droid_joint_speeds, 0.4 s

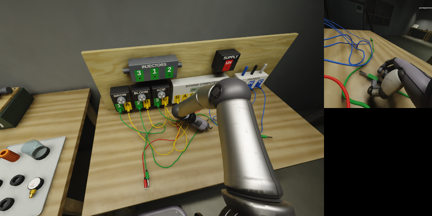R joints 112 17 15 86 103 76 28, 485 -330 14, 35 -51 -79, -83 -56 0, 15, tips 14 21 90, 14 59 92, 5 37 62, -9 34 55. Torso joints 712. Base. Head -12 48. Camera 129 -18 603, 66 -14 -74, -21 -98 0

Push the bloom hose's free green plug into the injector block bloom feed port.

[-0.06, -0.01, 0.00, -0.05, -0.01, -0.02, 0.01, 0.82, 0.000, 0.000, 0.000, 0.000, 0.000, 0.000, 0.000, 0.000, 0.000, 0.000, 0.000, 0.000, 0.000, 0.000, 0.000, 0.000, 0.00, 0.00]
